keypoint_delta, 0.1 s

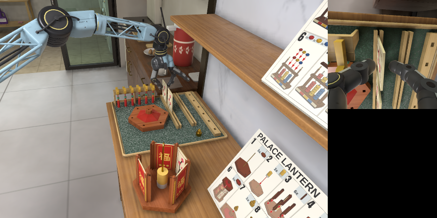R 25 626 1155, 13 99 5, 95 -14 29, 22, tips 0 -24 176, 30 123 158, 0 22 178, -30 124 157. Base. Camera 1533, 2 57 82, 100 -3 0

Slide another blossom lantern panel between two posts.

R500501500504500502496501499t500503500i500502498m500497500r500500500 B500500500
